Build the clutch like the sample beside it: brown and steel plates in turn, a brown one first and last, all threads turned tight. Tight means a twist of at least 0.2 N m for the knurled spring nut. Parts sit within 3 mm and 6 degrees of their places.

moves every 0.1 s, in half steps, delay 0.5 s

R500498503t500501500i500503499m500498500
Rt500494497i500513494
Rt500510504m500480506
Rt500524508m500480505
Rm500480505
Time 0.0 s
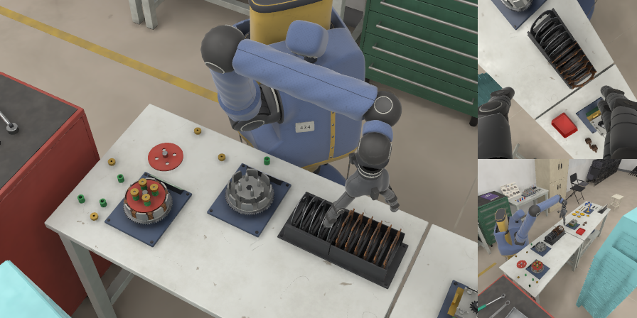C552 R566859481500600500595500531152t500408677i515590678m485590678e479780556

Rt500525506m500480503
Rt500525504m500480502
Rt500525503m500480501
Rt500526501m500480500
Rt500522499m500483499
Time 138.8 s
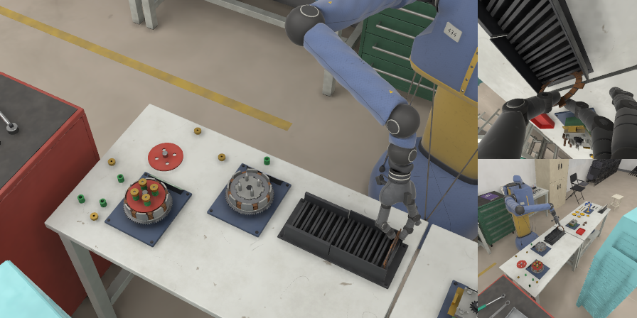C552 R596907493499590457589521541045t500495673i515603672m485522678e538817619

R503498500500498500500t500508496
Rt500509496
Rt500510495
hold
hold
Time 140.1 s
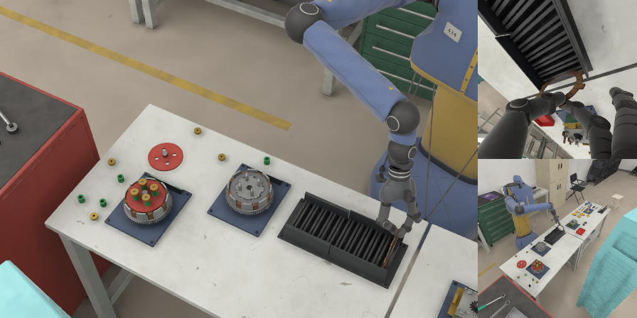C552 R596903493499590457588520542033t500503669i515603672m485514676e537815619

R450438532500500503500e485444550
R426452548501496508500e477438569
R412466559499484523500e476444573
R410482565501472540500e479454569
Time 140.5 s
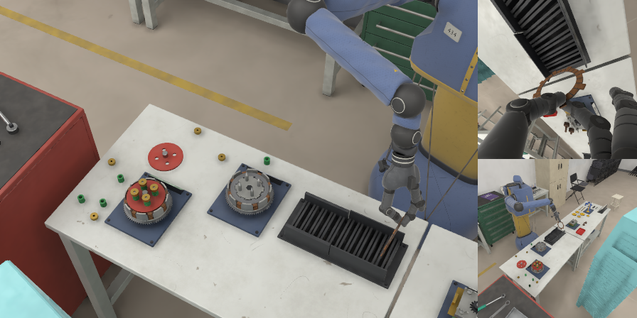C552 R596885493499590457588521542032t500503669i515603672m485514676e539807621

R414494566501462552500e485458563
R417502566500456562500e485462563
R418510567499454567500e480472564
R418518570500456565500e474488569
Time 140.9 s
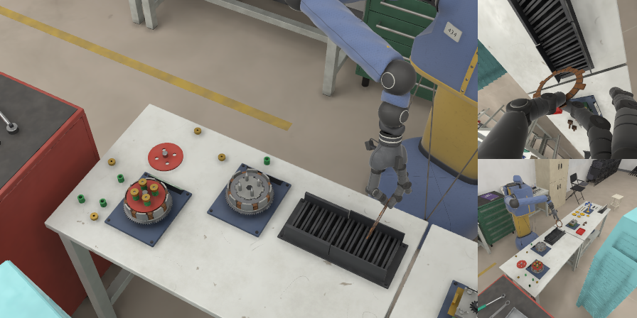C552 R582873501496590457586525544032t500503669i515603672m485514676e536794631

R415524575500456565500e459516581
R415530575500456565500e446542593
R421530567500460560500e445554597
R430528559499464551500e450554604
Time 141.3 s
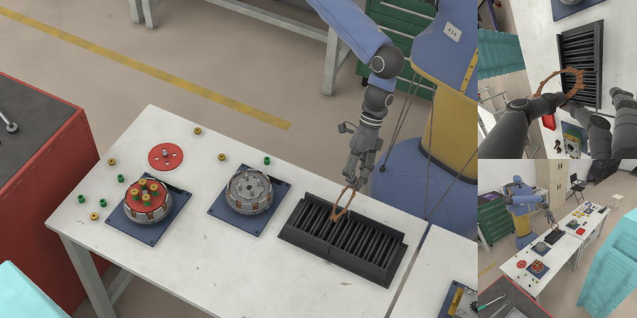C552 R562873515474584452553554565032t500503669i515603672m485514676e532784647

R437526551499468546500e455558608
R443522546499474538500e457564615
R448522540499476533500e464570613
R448522538497478532500e469572619
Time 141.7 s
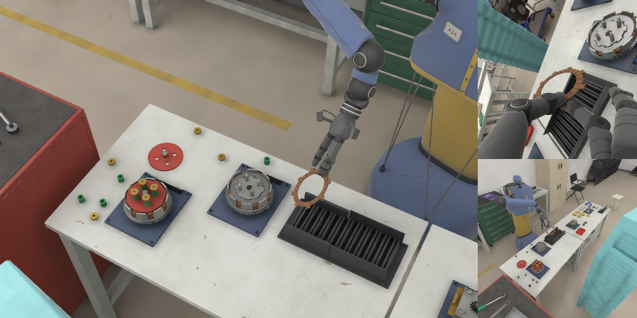C552 R543878530455566439499567574032t500503669i515603672m485514676e524785664

R433524546497480529500e474578635
R418528554499482523500e482580644
R413530558498488514500e492572629
R418532552498494506500e498562605
